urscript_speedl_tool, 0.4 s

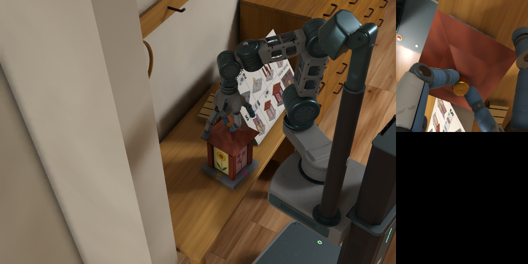R 45 1190 1251, 0 100 0, -50 0 86, 17, tips 0 -19 157, 97 0 156, 0 17 157, -98 0 156. Base. Camera 2224, -4 70 72, 100 6 0

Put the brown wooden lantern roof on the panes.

speedl(in_tool([-0.001, 0.002, 0.017, 0.00, 0.00, 0.00]), a=5)
rq_move(251)
set_thumb([0.000, 0.000, 0.000])
set_index([0.000, 0.000, 0.000])
set_middle([0.000, 0.000, 0.000])
set_ring([0.000, 0.000, 0.000])
set_base([0.000, 0.000, 0.000])
